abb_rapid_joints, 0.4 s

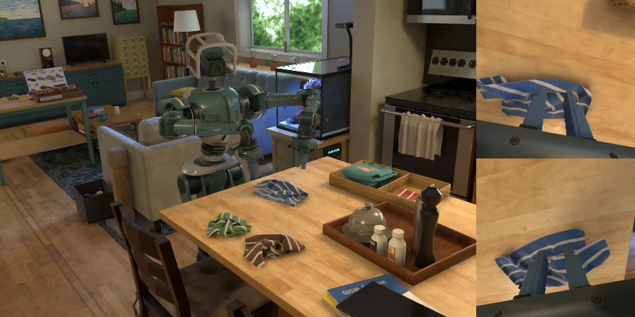R joints 100 35 -100 96 103 -76 -32, 477 -105 119, 0 17 -98, -100 -3 0, 24. L joints 97 32 -98 84 103 -77 -37, 525 113 113, 1 -18 -98, 100 3 1, 24. Torso joints 458. Base. Camera 1956 -1214 843, -77 54 -33, 58 81 -5
T_ROB_R: MoveAbsJ [100.5,35.0,-100.2,96.2,103.4,-76.5,-32.5], vmax, fine, tool0;
T_ROB_R: g_MoveTo 23.6;
T_ROB_L: MoveAbsJ [97.4,31.7,-98.4,84.3,102.8,-77.5,-37.1], vmax, fine, tool0;
T_ROB_L: g_MoveTo 23.9;
Set_torso [457.7];
Set_base [0.0,0.0,0.0];

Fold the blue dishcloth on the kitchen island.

T_ROB_R: MoveAbsJ [103.0,40.5,-100.8,104.7,103.4,-76.7,-28.4], vmax, fine, tool0;
T_ROB_L: MoveAbsJ [98.5,34.8,-97.9,88.8,102.8,-78.4,-37.3], vmax, fine, tool0;
Set_base [0.0,-0.1,0.0];
